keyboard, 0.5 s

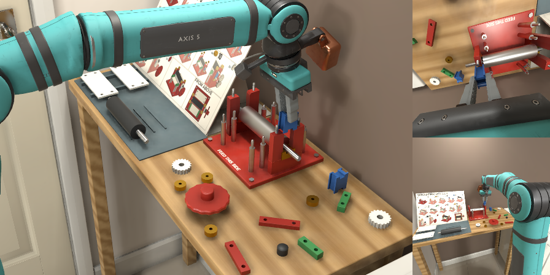R 167 686 1077, 15 98 9, -50 0 87, 20. Base. Camera 837, 0 57 82, 100 0 0

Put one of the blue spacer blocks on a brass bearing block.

> a3 f1 x11
